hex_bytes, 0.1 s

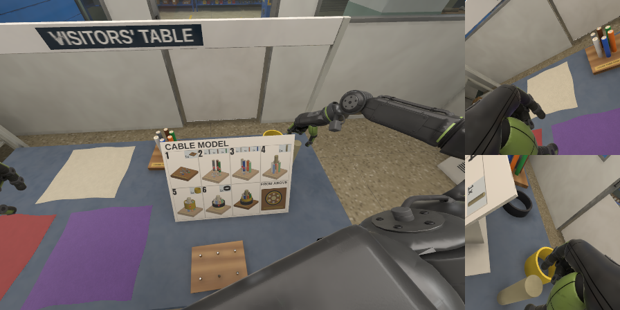R 259 470 472, 0 100 0, -81 1 59, 37, tips 15 11 125, 15 82 125, 6 44 74, -10 40 66, -22 39 60. L -439 315 155, 0 100 -1, 39 -1 -92, 25, tips 15 -19 124, 15 -74 126, 7 -43 74, -10 -41 66, -21 -39 60. Base. Head -22 50. Camera 1436, 0 77 64, 100 0 0

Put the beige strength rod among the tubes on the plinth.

80080283D800800800A2780081A8008007DE800800800800800800800800800800800800800800800800BDD800800800800800800800800800800800800800800800800800800800800
